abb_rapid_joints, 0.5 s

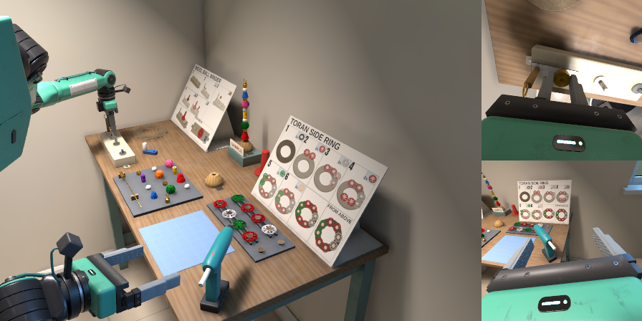R joints -10 24 -6 130 -118 43 -41, 493 -143 265, 68 71 -19, 73 -67 12, 110. L joints -46 41 71 66 56 -88 149, -4 873 87, 1 0 -100, 59 -81 0, 29. Torso joints 750. Base. Camera 693 -655 742, -8 88 -46, 100 9 0
T_ROB_R: MoveAbsJ [-9.5,24.3,-6.1,129.8,-117.9,42.6,-41.1], vmax, fine, tool0;
T_ROB_R: g_MoveTo 110.0;
T_ROB_L: MoveAbsJ [-45.7,40.6,70.9,65.8,55.9,-87.5,148.9], vmax, fine, tool0;
T_ROB_L: g_MoveTo 28.7;
Set_torso [750.4];
Set_base [0.0,0.0,0.0];

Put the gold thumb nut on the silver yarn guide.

T_ROB_L: MoveAbsJ [-45.7,39.4,70.8,66.6,55.7,-87.0,148.7], vmax, fine, tool0;
T_ROB_L: g_MoveTo 0.0;
